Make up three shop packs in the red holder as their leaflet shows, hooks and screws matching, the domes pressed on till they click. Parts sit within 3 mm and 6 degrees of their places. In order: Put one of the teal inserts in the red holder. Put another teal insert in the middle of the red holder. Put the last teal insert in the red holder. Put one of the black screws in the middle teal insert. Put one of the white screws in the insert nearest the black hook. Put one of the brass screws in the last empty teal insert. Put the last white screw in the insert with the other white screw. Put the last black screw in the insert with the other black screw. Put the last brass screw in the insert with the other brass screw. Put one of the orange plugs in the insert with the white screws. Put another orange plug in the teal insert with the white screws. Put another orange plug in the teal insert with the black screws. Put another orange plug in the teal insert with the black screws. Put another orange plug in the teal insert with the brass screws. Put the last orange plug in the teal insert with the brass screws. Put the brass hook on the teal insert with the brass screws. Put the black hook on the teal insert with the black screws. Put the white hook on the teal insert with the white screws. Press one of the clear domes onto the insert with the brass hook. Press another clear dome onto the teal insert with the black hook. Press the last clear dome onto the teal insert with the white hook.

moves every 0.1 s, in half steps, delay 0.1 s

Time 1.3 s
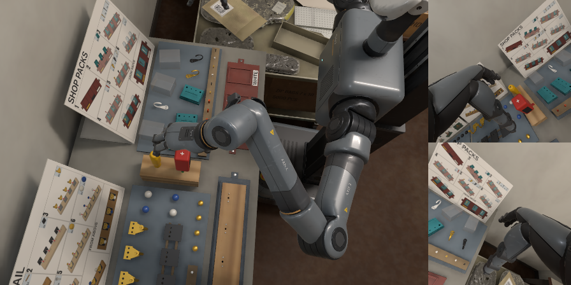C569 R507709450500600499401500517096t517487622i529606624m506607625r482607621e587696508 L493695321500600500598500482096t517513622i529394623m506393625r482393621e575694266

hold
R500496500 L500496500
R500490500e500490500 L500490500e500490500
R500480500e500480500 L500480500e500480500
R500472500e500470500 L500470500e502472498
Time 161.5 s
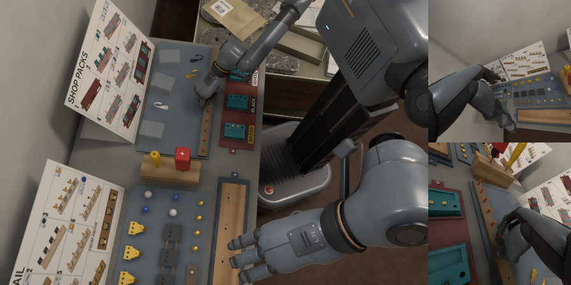C569 R510769392500600499422500438000t517536607i525553608m506544569r487541561e592699467 L531635260500600500594500534096t517513622i529394623m506393625r482393621e630634253

R503476503
R514472520500498500500
R526474540499494502500
R543482561497490503500
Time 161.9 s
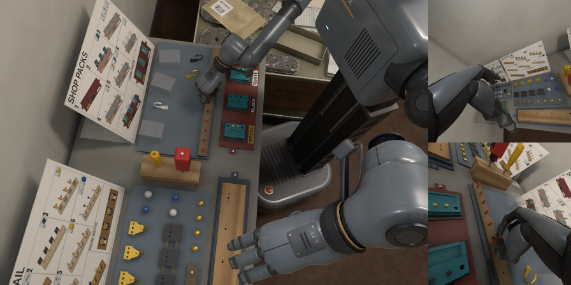C569 R513764397500600499423499436000t517536607i525553609m506544568r487541560e595695472 L531635259500600500594500534096t517513622i529394623m506393625r482393621e630634253

R555490580495488502500
R559494588495488502500
R557496587495488502500
R553496582495488502500
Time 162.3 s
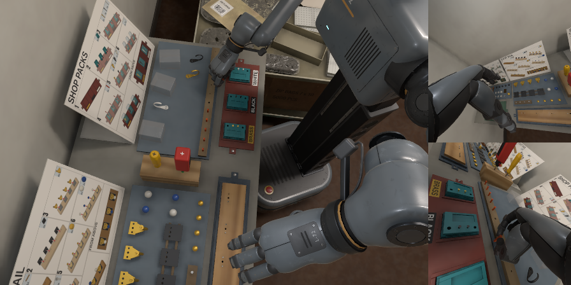C569 R526762415497600495429495430000t517536607i525553608m506544567r487541560e604677488 L531635260500600500594500534096t517513622i529394623m506393625r482393621e630634253

R548496571497490503500
R534502551497492501500
R520508531
R509510516500498500500
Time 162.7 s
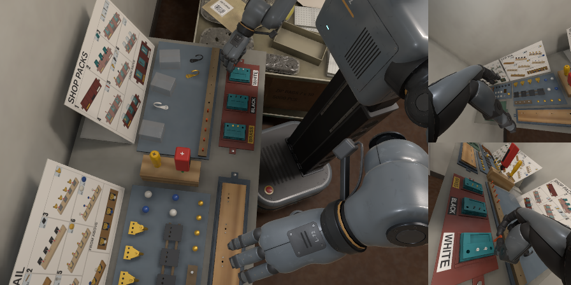C569 R533762427496600493433492426000t517536607i525553608m506544567r487541560e605664495 L531635260500600500594500534096t517513622i529394623m506393625r482393621e630634253

R504508506
hold
R500502500
hold
hold
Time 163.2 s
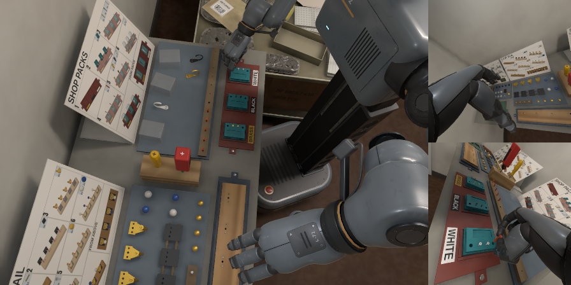C569 R534763428496600493434492425000t517536607i525553608m506544567r487541560e605664495 L531635260500600500594500534096t517513622i529394623m506393625r482393621e630634253

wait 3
R499506504498500499500
R498512506494500498500
R498512506t500502500r500500499
R499508502
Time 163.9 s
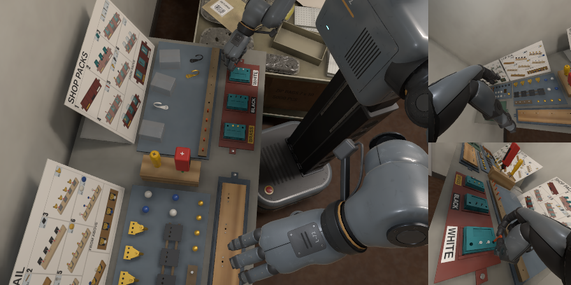C569 R534765428497600491434491426000t517536607i525553608m506544567r487541560e603664496 L531635259500600500594500534096t517513622i529394623m506393625r482393621e630634253

R500506500
hold
hold
hold
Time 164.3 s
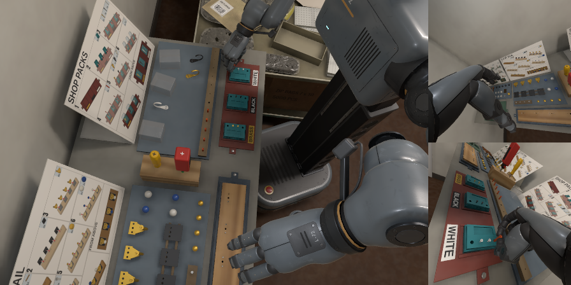C569 R534766428497600490434491426000t517536607i524553608m506544567r487541559e602664496 L531635260500600500594500534096t517513622i529394623m506393625r482393621e630634253

hold
R500508500
R500514500
R500514500
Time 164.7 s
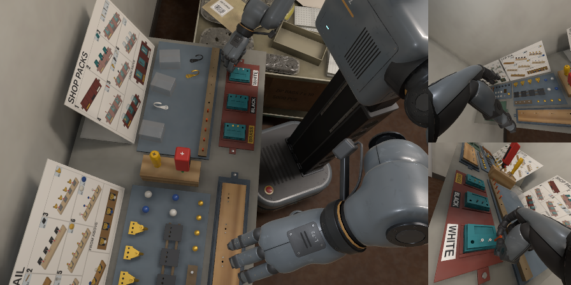C569 R534768428497599490434491426000t517536607i524553608m506544567r487541559e602665496 L531635260500600500594500534096t517513622i529394623m506393625r482393621e630634253

R500512500
R500508500t500501500i500499500
Rt500499500i500501500
Rt500498500
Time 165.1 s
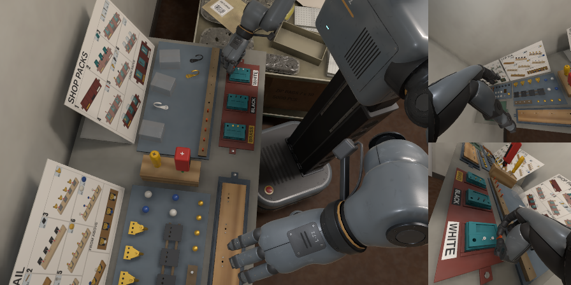C569 R534769428497599490434491426000t517536608i525554609m506544567r487541559e602667495 L531635260500600500594500534096t517513622i529394623m506393625r482393621e630634253

Rt500497500i500502500
Rt500497500i500503500
Rt500495500i500506500m500500501r500500501
Rm500500504r500499504
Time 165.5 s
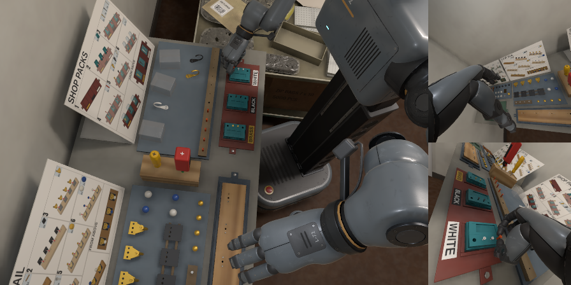C569 R534769428497600490434491426002t517532607i525557609m506544568r487541559e602667495 L531635260500600500594500534096t517513622i529394623m506393625r482393621e630634253

Rt501496500m500500505r500499505
Ri500502500m500500505r500499505
Ri500501500
Rt500500501m500500502r500500502
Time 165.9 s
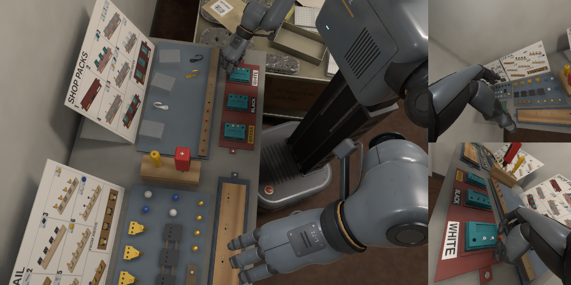C569 R534769428497600490434491426007t518529608i525561609m506544574r487540566e602667495 L531635260500600500594500534096t517513622i529394623m506393625r482393621e630634253

Rt500501500
Rm500500501
Rt500501500r500500501
R500498500
R500484500
R498472495i500501500
R485468473503502499500t500501500
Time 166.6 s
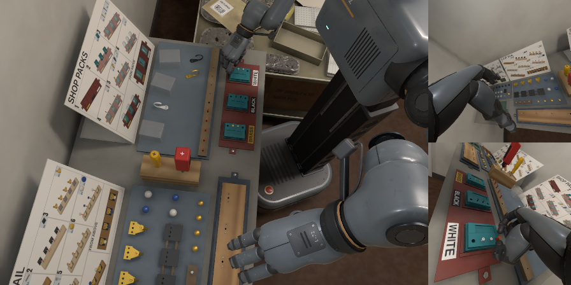C569 R533766428497600490434491426006t518530608i525561609m506544575r487540567e602665496 L531635260500600500594500534096t517513622i529394623m506393625r482393621e630634253

R472472449503506497500
R461482428505508498500
R455494415504510500500
R450498411504510500500
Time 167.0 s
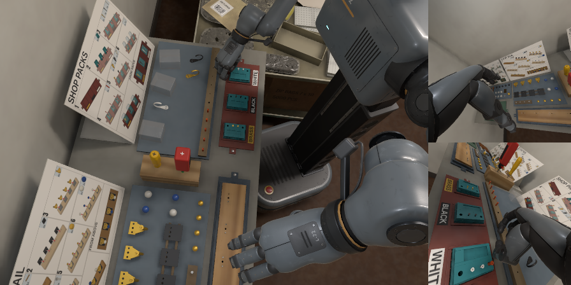C569 R526762413498600494429494429006t518531608i525562609m506544575r487540567e602678488 L531635260500600500594500534096t517513622i529394623m506393625r482393621e630634253

R450500411505510498500
R452500412505510498500
R453498414504510500500
R458498423504508500500
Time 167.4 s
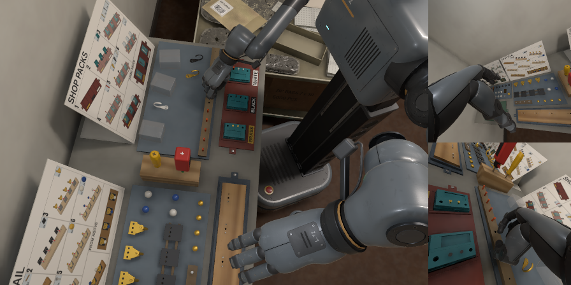C569 R515762394500600498424498435006t518531608i525562609m506544575r487540567e596696472 L531635260500600500594500534096t517513622i529394623m506393625r482393621e630634253

R466500436503506499500
R477504457502504501500
R489508479502502501500
R496508492500502500500
